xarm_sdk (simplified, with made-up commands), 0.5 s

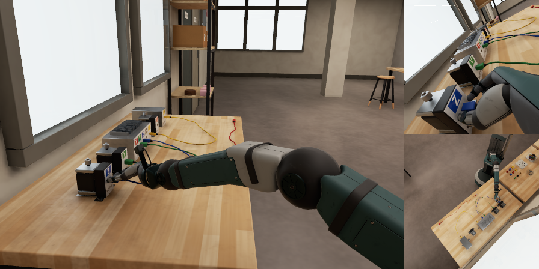R 801 480 52, 32 88 -34, 92 -38 -12, 13, tips 15 27 125, 16 67 126, 6 43 71. Base. Camera -71 439 439, 93 -23 -29, -24 -97 1
arm.set_servo_cartesian([801.5, 479.5, 52.2, -160.2, -68.8, 49.0])
arm.set_gripper_position(119)
arm.move_thumb(15.2, 26.6, 124.5)
arm.move_index(15.7, 67.3, 125.7)
arm.move_middle(6.0, 42.8, 71.3)
base.move(0.0, 0.0, 0.0)

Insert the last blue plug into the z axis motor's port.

arm.set_servo_cartesian([795.6, 473.9, 77.8, -162.1, -68.4, 51.0])
arm.set_gripper_position(144)
arm.move_thumb(15.2, 24.8, 124.5)
arm.move_index(14.9, 68.9, 125.7)
arm.move_middle(6.1, 44.1, 78.2)
